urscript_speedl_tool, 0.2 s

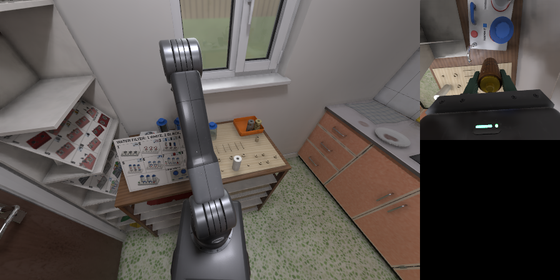R -110 514 750, 0 100 0, -23 0 97, 45. Base. Camera 777, 0 72 69, 100 0 0

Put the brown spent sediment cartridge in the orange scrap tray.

speedl(in_tool([-0.242, -0.032, 0.038, 0.00, 0.00, 0.00]), a=5)
rq_move(173)
set_base([0.000, 0.000, 0.00])
